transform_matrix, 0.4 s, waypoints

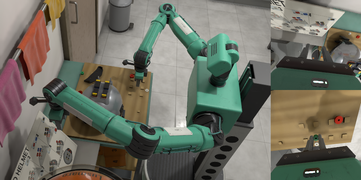R 425 -205 68, -1 1 -100, 8 -100 -1, 18. L 704 316 313, 0 0 -100, 4 -100 0, 45. Base. Camera 388 966 1350, 3 -66 -75, -98 -15 10
right matrix: 0.997 0.075 -0.010 0.425 0.076 -0.997 0.007 -0.205 -0.010 -0.007 -1.000 0.068; gripper: 0.018
left matrix: 0.999 0.041 -0.004 0.704 0.041 -0.999 -0.001 0.316 -0.004 0.001 -1.000 0.313; gripper: 0.045
base: 0.000 0.000 0.000

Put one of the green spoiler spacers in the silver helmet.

right matrix: 0.997 0.071 -0.012 0.478 0.071 -0.997 0.005 -0.145 -0.012 -0.006 -1.000 0.193; gripper: 0.015
left matrix: 0.999 0.041 -0.004 0.705 0.041 -0.999 -0.002 0.316 -0.005 0.002 -1.000 0.312
